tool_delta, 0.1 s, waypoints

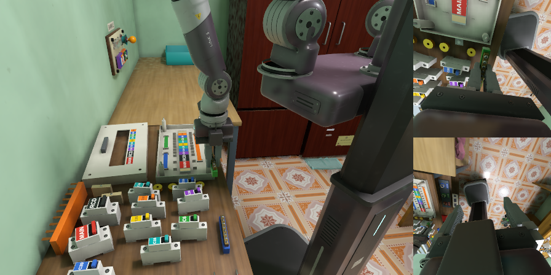R 338 132 1030, 0 100 0, 89 0 46, 94. L 24 400 535, 1 100 0, 99 -1 13, 13. Base. Camera 502, 1 52 86, 100 -2 0

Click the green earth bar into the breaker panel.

R500499500500500500500 L565466505500501501487 B500500500
